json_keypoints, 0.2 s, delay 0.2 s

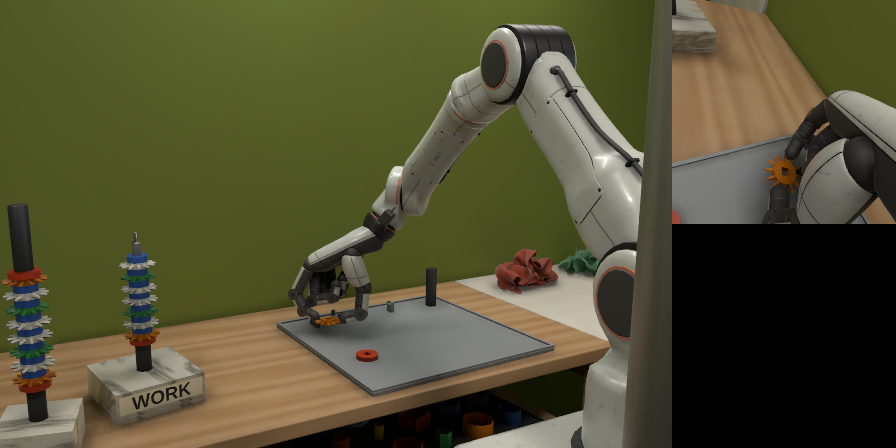R 708 84 29, -15 14 -98, 67 74 0, 21, tips 23 37 154, 24 97 156, 9 62 96, -14 57 86, -30 57 78. Base. Camera -384 588 448, 89 -42 -19, -43 -90 -1
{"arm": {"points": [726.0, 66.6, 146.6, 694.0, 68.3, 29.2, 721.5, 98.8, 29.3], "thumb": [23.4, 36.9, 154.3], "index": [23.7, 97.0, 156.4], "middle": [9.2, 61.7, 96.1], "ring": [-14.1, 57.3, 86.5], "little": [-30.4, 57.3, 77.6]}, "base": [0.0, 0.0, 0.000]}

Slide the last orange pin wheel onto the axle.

{"arm": {"points": [725.9, 67.3, 155.9, 694.6, 70.2, 38.5, 720.1, 98.3, 38.6], "thumb": [24.3, 38.6, 154.1], "index": [23.8, 94.2, 155.4], "middle": [9.2, 62.1, 95.2], "ring": [-14.1, 59.4, 84.0], "little": [-30.1, 57.5, 76.6]}, "base": [0.2, -0.2, 0.000]}
